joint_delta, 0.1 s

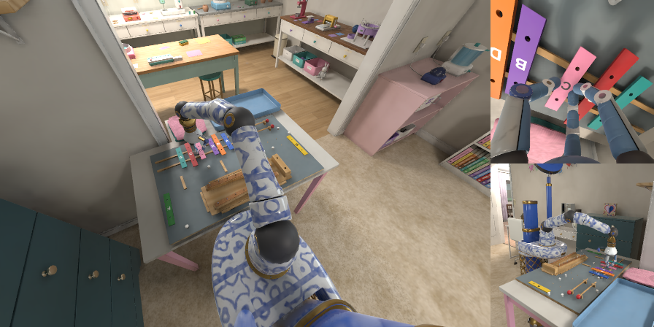R joints 14 65 44 62 -43 68 -62, 658 70 38, 0 0 -100, 1 100 0, 16, tips 0 -29 147, 7 7 148, -7 6 148. Torso joints 464. Base. Camera 5 117 720, 53 -27 -80, -46 -89 0

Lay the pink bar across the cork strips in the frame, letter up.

R501501500500500500499484t500508497i491492493m507494494
